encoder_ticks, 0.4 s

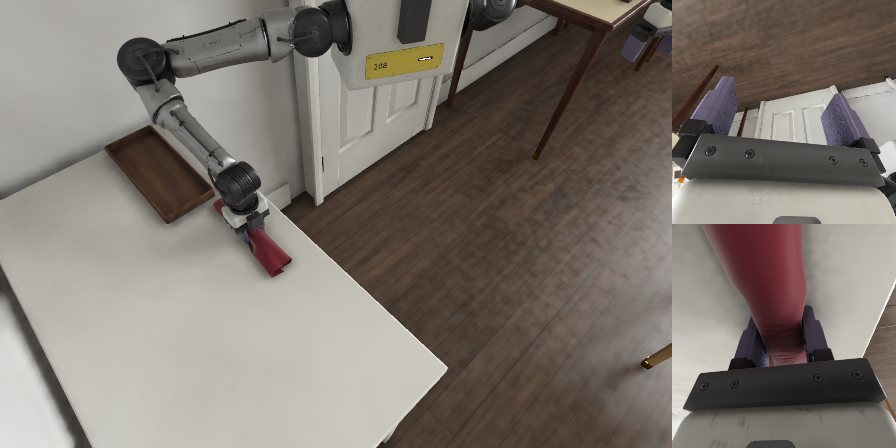R joints 21 90 -49 120 74 -66 8, 330 -471 16, 0 -1 -100, -43 90 -1, 37. L joints 42 115 -32 118 112 -91 13, 288 533 313, 0 0 -100, 0 -100 0, 94. Torso joints 265. Base. Camera 980 -432 860, -58 16 -80, 27 96 0
2289,3069,1490,3418,2894,1291,2143,37,2522,3356,1679,3396,3319,1009,2201,94,265,0,0,2048

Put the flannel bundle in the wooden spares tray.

2300,3088,1502,3430,2924,1280,2135,26,2522,3355,1679,3397,3319,1009,2202,94,265,0,0,2048
